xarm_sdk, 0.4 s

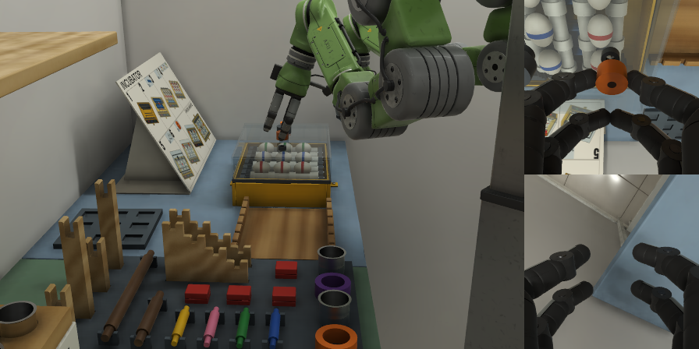R 512 -301 931, 0 0 -100, 28 96 0, 34, tips 18 -25 147, 18 25 147, -18 25 146, -18 -26 147. L 430 98 1002, 25 23 -94, -66 75 1, 21, tips 18 18 146, 18 -19 146, -18 -8 142, -18 6 142. Base. Camera -457 1001 1363, 67 -65 -34, -70 -71 -2
right.set_servo_cartesian([511.7, -301.3, 930.7, 180.0, 0.0, 163.8])
right.set_gripper_position(232)
right.move_thumb(18.4, -24.9, 146.7)
right.move_index(18.4, 25.5, 146.6)
right.move_middle(-18.4, 25.2, 146.5)
right.move_ring(-18.4, -25.5, 146.7)
left.set_servo_cartesian([430.3, 98.4, 1002.2, 179.5, 20.1, -139.1])
left.set_gripper_position(139)
left.move_thumb(18.2, 18.0, 146.0)
left.move_index(18.4, -18.6, 146.0)
left.move_middle(-18.4, -7.6, 142.1)
left.move_ring(-18.4, 5.9, 141.9)
base.move(0.0, 0.0, 0.0)

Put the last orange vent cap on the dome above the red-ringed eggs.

right.set_servo_cartesian([511.5, -300.8, 931.0, 180.0, 0.0, 163.8])
right.move_thumb(18.5, -24.7, 146.6)
right.move_index(18.4, 25.2, 146.5)
right.move_middle(-18.4, 25.8, 147.0)
right.move_ring(-18.4, -25.8, 147.2)
left.set_servo_cartesian([429.9, 98.0, 999.4, 179.8, 19.8, -138.9])
left.set_gripper_position(46)
left.move_thumb(18.2, 14.2, 145.1)
left.move_index(18.4, -13.6, 144.0)
left.move_middle(-18.4, -13.7, 144.2)
left.move_ring(-18.4, 12.0, 144.0)
base.move(0.0, 0.1, 0.0)
